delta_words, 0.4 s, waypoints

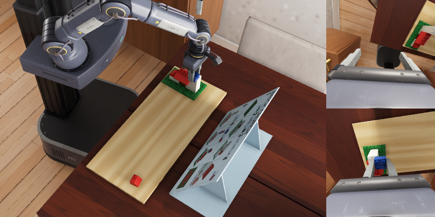R 151 1266 1088, -1 100 0, -58 -1 -81, 31. L 190 1145 1365, 0 100 0, -36 0 -93, 110. Base. Camera 1391, 2 81 59, 100 -3 0

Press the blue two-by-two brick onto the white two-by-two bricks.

R right 11 down 1 away 23 tipaway 0 close 31 L right 0 B500500500
